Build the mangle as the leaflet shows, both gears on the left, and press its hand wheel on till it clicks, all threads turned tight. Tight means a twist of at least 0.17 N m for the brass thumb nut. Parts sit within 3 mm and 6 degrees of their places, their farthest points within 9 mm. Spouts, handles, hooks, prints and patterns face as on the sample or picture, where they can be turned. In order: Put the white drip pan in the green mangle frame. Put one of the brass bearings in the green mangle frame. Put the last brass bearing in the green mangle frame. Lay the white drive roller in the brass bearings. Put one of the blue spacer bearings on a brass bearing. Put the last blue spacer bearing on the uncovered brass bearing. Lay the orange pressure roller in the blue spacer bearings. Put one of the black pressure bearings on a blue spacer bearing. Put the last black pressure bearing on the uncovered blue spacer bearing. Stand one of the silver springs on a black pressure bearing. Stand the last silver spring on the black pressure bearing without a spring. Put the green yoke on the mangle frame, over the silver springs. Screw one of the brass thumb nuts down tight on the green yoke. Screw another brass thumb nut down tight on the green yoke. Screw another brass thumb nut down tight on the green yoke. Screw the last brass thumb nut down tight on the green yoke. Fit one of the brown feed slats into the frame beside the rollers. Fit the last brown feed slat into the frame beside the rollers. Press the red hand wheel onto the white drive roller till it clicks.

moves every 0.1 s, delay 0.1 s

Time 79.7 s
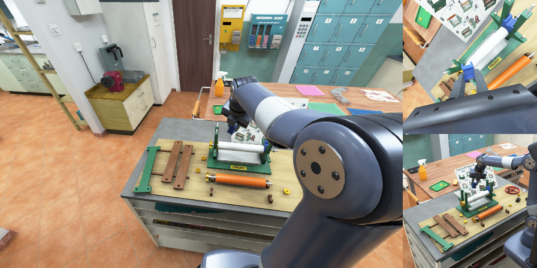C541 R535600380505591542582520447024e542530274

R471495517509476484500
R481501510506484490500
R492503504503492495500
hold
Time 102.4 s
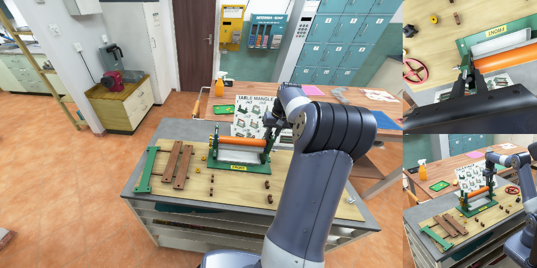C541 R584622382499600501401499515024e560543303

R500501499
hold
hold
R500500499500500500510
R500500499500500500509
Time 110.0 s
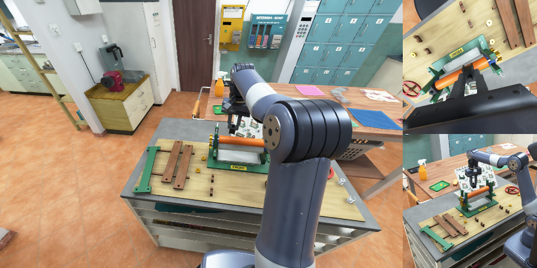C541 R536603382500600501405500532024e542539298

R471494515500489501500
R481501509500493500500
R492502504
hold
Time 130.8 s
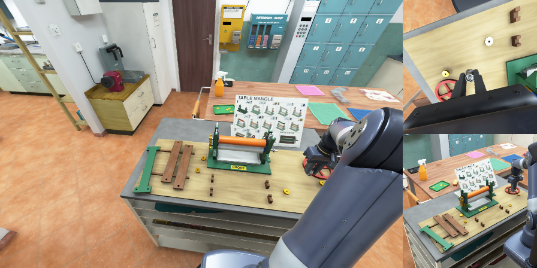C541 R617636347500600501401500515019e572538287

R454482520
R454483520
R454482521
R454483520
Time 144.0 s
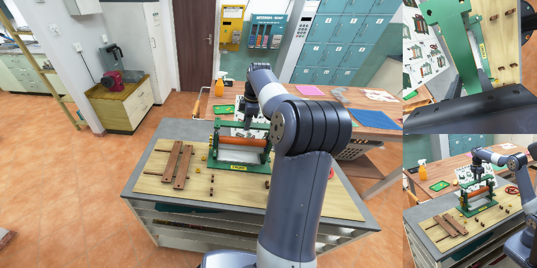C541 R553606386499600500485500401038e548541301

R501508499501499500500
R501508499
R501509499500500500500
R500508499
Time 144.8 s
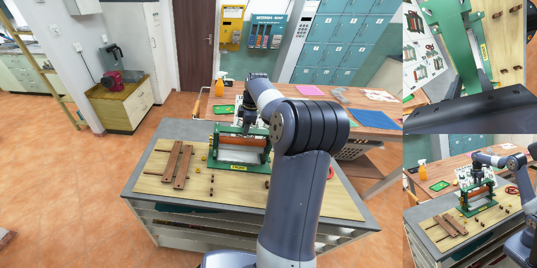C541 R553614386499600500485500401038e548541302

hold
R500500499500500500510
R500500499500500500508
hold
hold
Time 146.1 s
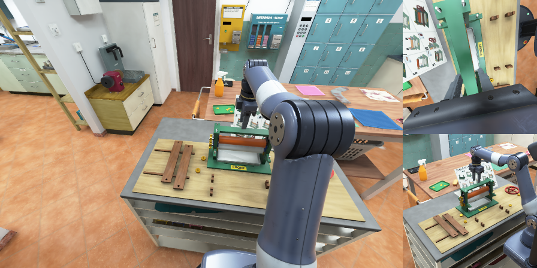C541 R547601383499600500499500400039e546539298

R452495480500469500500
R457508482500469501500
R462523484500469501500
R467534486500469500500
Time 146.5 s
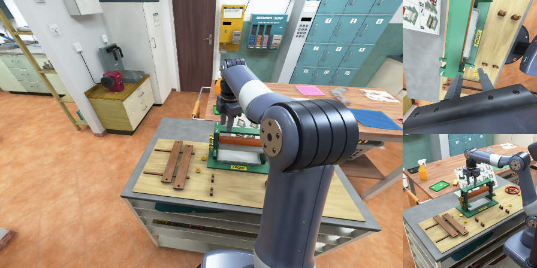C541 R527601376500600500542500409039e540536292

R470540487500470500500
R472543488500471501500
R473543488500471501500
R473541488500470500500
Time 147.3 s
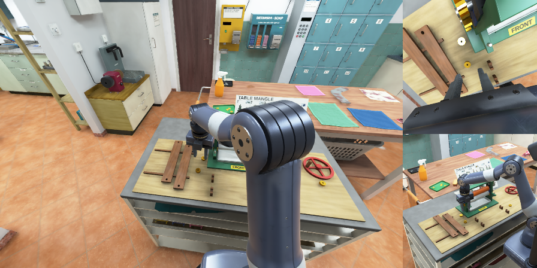C541 R501637366500600499597500475039e529539296

R498523498501497500500
R500512499
hold
hold
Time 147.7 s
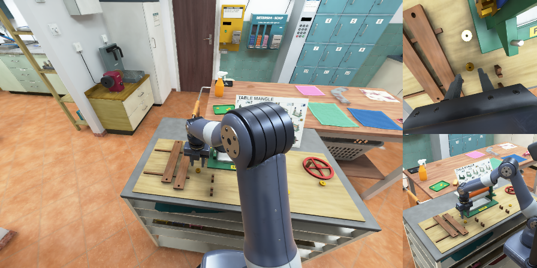C541 R499648365500600500599500483039e526542300

hold
hold
hold
R502499500
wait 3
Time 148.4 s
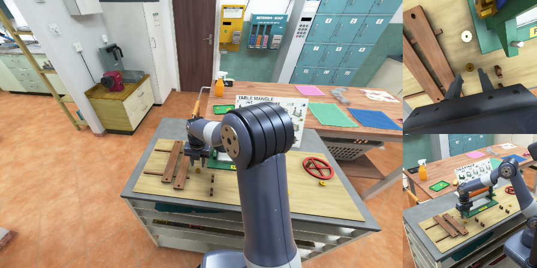C541 R499648365500600500599500483039e526542300

R501508499500499500500
R501518499500498500500
R501524499
R501524500
R501518500
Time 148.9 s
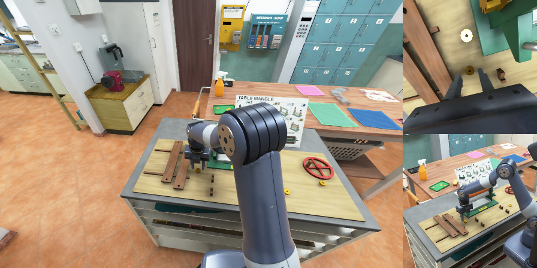C541 R499655365500600500599500485039e525545303

R501511499
hold
hold
hold
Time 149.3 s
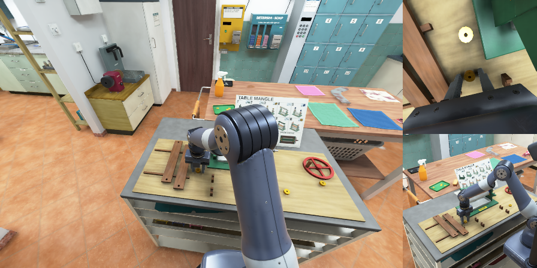C541 R499661365500600500599500485039e524547306

R500499500500500500479
hold
R501500499
hold
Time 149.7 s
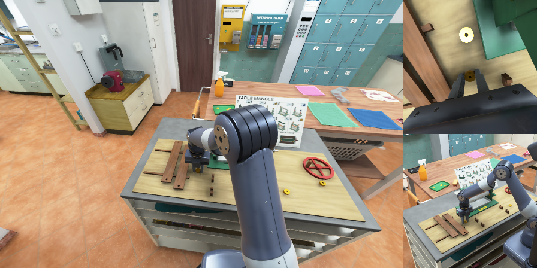C541 R499661365500600500599500485024e524547306

hold
hold
R501499499500500500493
R501499499500500500504
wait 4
R501490500
R501480500
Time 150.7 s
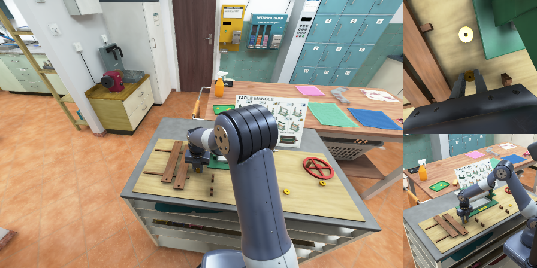C541 R499660365500600500599500485022e524547306

R501473499
R500470499
R500467499
R501467499
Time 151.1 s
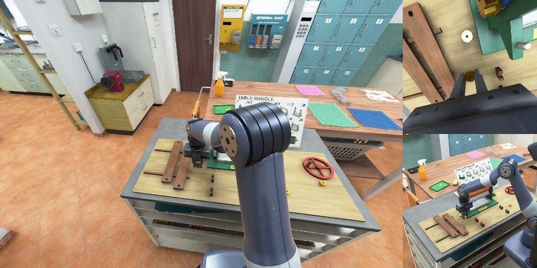C541 R499648365500600500599500485022e526543301

R501468499
R502468500
R503468501
R504469502
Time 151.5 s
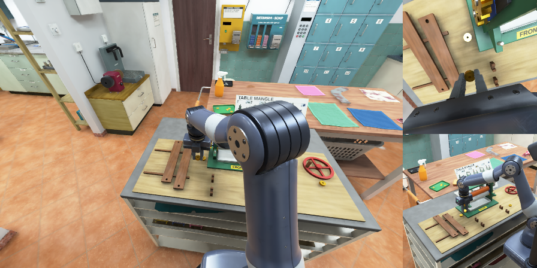C541 R500634365500600500599500485022e528539295

R506469504500499500500
R509469506
R514467511500498500500
R519465515500498500500
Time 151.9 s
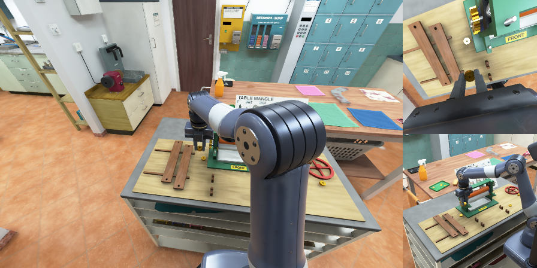C541 R503621368500600500599500486022e530537292

R525465520500497500500
R529467524500497500500
R530473525500497500500
R528479524500497500500
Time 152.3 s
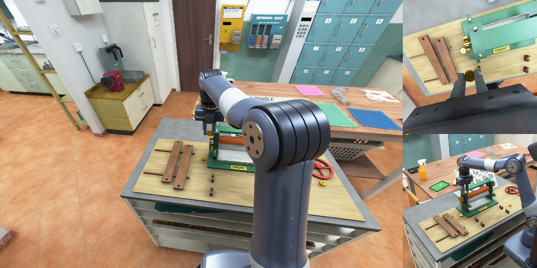C541 R513606377500600500600500490022e534538295

R522491517500497500500
R513503509
R506505504
hold
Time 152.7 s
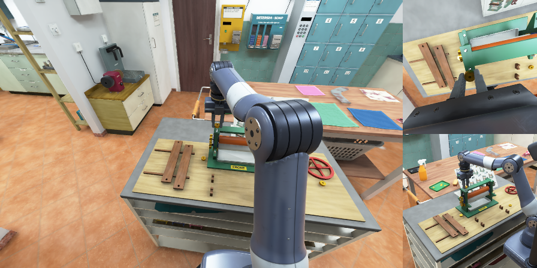C541 R521604384500600500600500494022e536541300

hold
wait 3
R500499498
hold
hold
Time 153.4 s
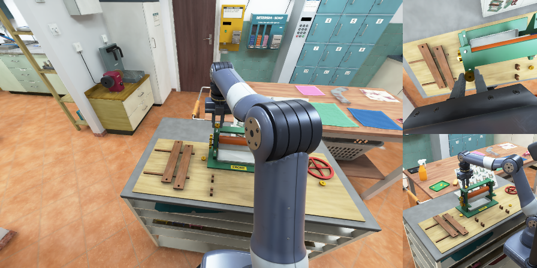C541 R521604384500600500600500494022e536541301

hold
R501502499
R501505499
R501508499
R501508499
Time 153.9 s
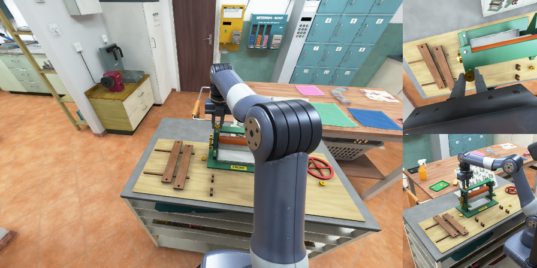C541 R521606384500600500600500494022e536541301

R501507499
R500506499500502500500
R500504499500513500500
R501501499500526500500
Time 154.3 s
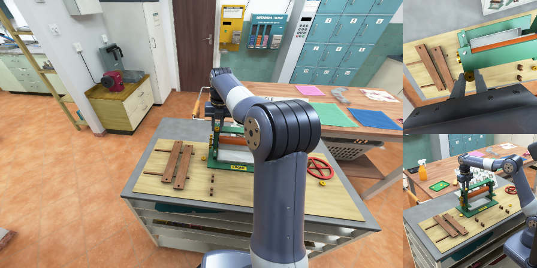C541 R521609384500600500599500490022e536541301

R501500499500540500500
R501500499500550500500
R500500499500554500500
R500500499500556500500
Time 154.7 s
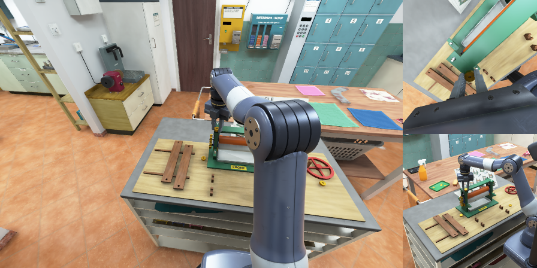C541 R521609384500600500574500433022e536541301

R500500499500555500500
R500500499500555500500
R501500499500555499500
R501500499500555499500
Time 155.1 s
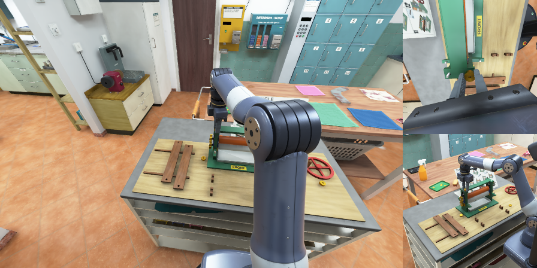C541 R521609384499600500500500400022e536541301

R501500499500555500500
R500500499500555500500
R500500499500556500500
R500500499500555500500
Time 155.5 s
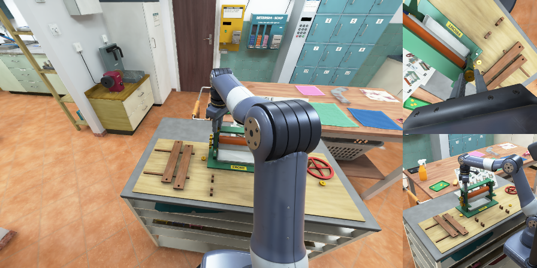C541 R521609384499600500427500432022e536541301

R501500499500556500500
R501500499500556500500
R501500499500555499500
R500500499500555499500
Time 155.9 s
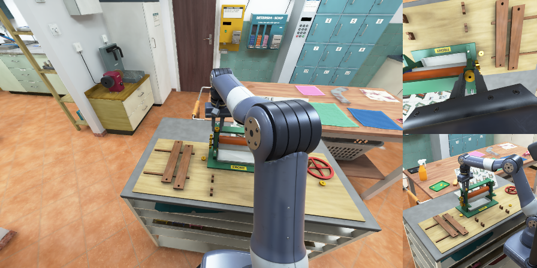C541 R521609384499600500400499509022e537541301

R500500499500555500500
R500500499500556500500
R501500499500556500500
R501500499500555500500
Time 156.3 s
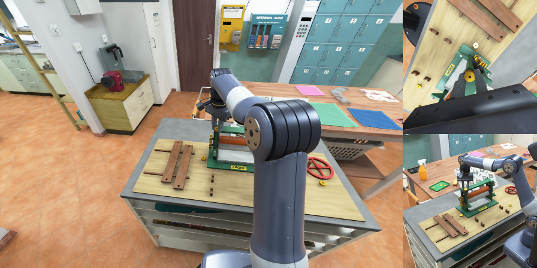C541 R521609384500600500439500579022e536541301

R501500499500555500500
R500500499500555500500
R500500499500555500500
R500500499500555500500
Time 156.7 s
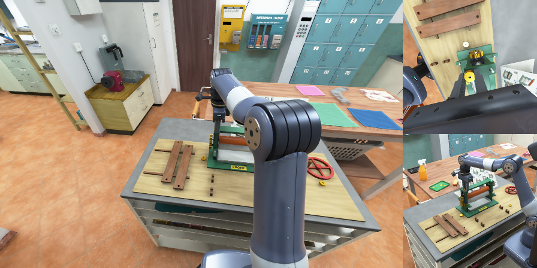C541 R521609384500600500517500599022e536541301

R500500499500556500500
R501500499500553500500
R501500499500546500500
R501500499500534500500
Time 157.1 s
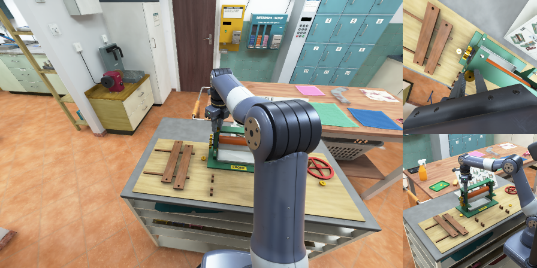C541 R521609384500600500583500556022e536541301

R500500499500519500500
hold
hold
hold
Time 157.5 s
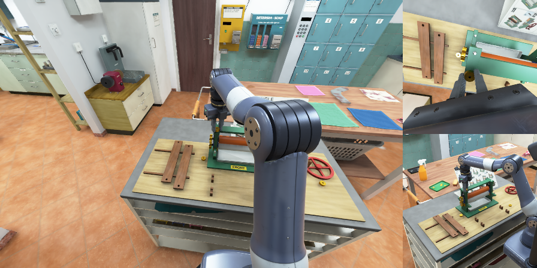C541 R521609384500600500594500534022e536541301

R501500499500500500510
R501500499500500500508
hold
hold
R500499499500491500500
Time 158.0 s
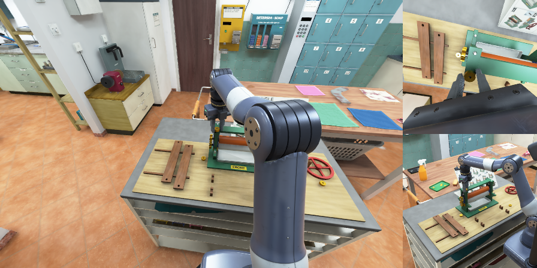C541 R521610384500600500594500534030e536541301

R500499499500477500500
R501499499500463500500
R501499499500452500500
R501499499500447500500
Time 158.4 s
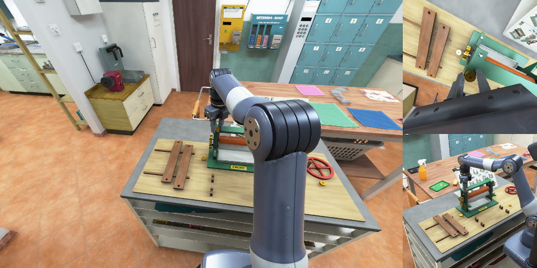C541 R521610384500600500578500562030e536541301

R501499499500445500500
R501499499500444500500
R501500499500445500500
R501500499500445500500
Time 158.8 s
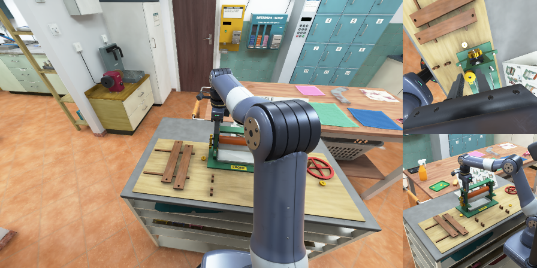C541 R521609384500600500509500600030e536541301

R501499499500444500500
R501499499500445500500
R501499499499445500500
R501499499499445500500
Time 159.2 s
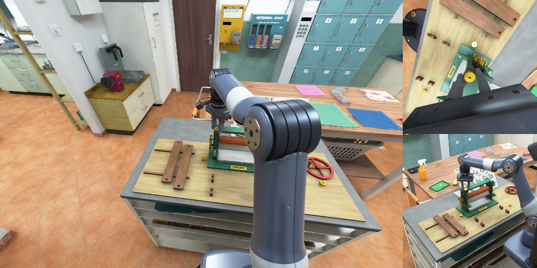C541 R521610384500600501433500574030e536541301

R500499499500445501500
R500499499500444501500
R501499499500444500500
R501500499500445500500
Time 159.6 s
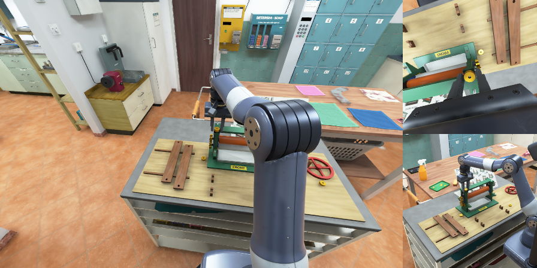C541 R521609384500600500400500500030e536541301

R501500498500445500500
R501499499500445500500
R500499499500445500500
R500499499500445500500
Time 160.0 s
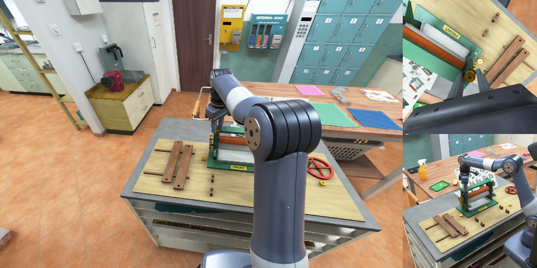C541 R521610384500600500433500426030e536541301

R501499499500445500500
R501499499500444500500
R501500499500445500500
R501500499500446500500
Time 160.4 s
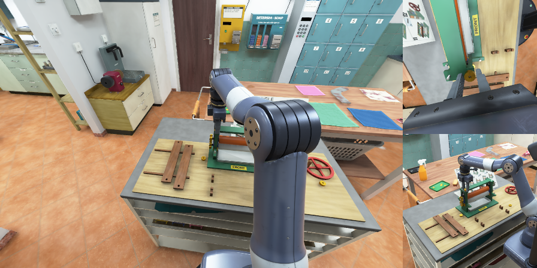C541 R521610384500600500510500400030e536541301

R501499499500445501500
R501499499500445501500
R501499499500445500500
R500499499500450500500
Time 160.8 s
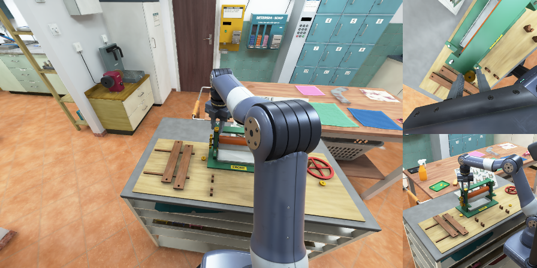C541 R521610384499600500580501440030e537541301

R500499499500457500500
R501499499500469500500
R501500499500486500500
hold
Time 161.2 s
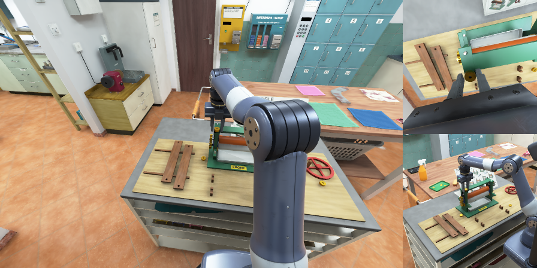C541 R521610384500600500600500498030e536541301

hold
R501499499500500500488
hold
hold
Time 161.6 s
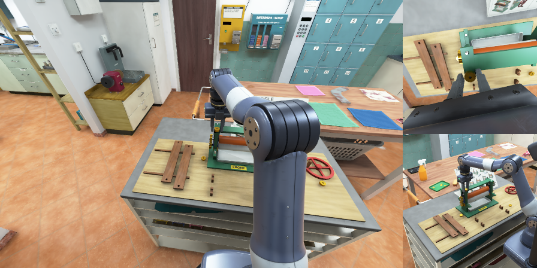C541 R521610384500600500600500502027e536541301

hold
R500499499501509500500
R500499499501523500500
R500499499500537500490
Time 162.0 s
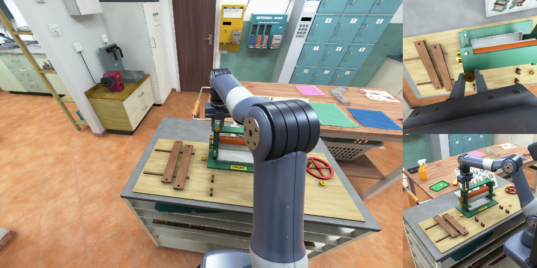C541 R521610384500600500600500496024e536541301

R500499499500548500500
R500499499500554500500
R500499499500554500500
R500499499500555500500
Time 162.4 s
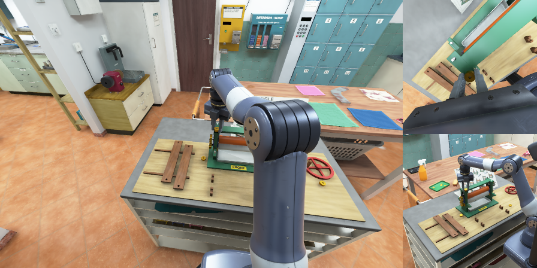C541 R521610384500600500577500436024e536541301

R500499499500556500500
R500499499500555500500
R500499499500555500500
R500499499500555500500
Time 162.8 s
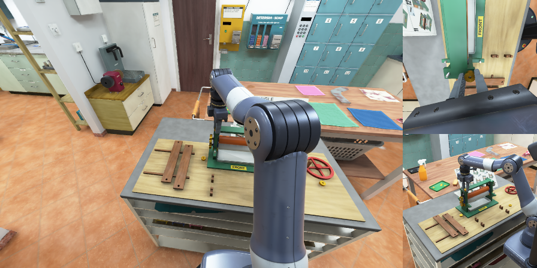C541 R521610384499600500504500400024e536541301

R500499499500555500500
R500499499500556499500
R500499499500555499500
R500499499500555500500
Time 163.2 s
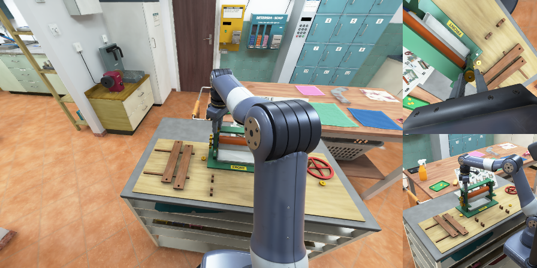C541 R521610384499600500429500430024e536541301

R500499499501556500500
R500499499501556499500
R500499499500556499500
R501499499500555500500
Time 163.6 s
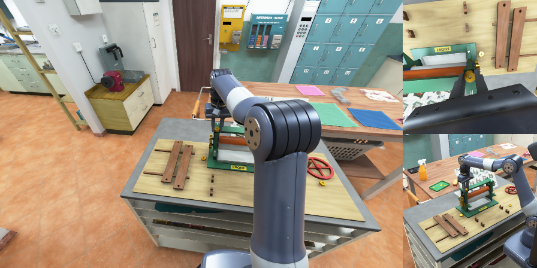C541 R521610384500600500400500505024e536541301

R501499499500555500500
R501499499500555500500
R501499499500556499500
R501499499500556499500
